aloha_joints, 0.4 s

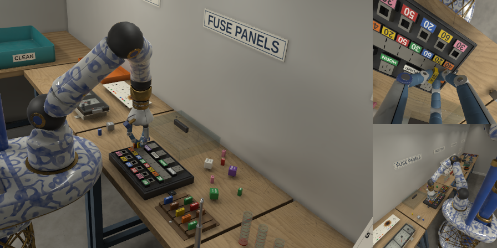R joints -132 -41 -115 131 -57 46 -31, 397 39 80, 0 -1 -100, 1 100 -1, 2, tips 0 -12 145, 5 6 144, -4 6 144. Torso joints 541. Base. Camera -241 -1103 874, 52 71 -48, 82 -56 7
[-2.306, -0.722, -2.001, 2.284, -1.003, 0.801, -0.548, 0.01, 0.000, -0.012, 0.145, 0.005, 0.006, 0.144, -0.004, 0.006, 0.144, 0.541, 0.000, 0.000, 0.000]

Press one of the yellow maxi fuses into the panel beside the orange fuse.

[-2.298, -0.759, -2.004, 2.265, -0.988, 0.811, -0.580, 0.36, 0.000, 0.025, 0.114, -0.033, -0.020, 0.096, 0.033, -0.019, 0.095, 0.541, 0.000, 0.000, 0.000]
